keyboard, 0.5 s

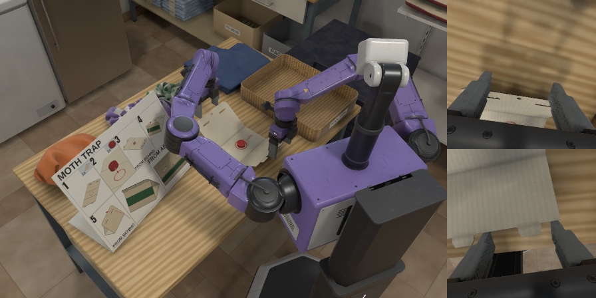R 204 1053 933, 0 100 0, 65 0 76, 79. L -55 1035 1110, -1 100 0, 65 0 76, 81. Base. Camera 1921, 1 75 66, 100 -1 0

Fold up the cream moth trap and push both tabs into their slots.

R> d13 f29 s10 L> a15 f38 w13
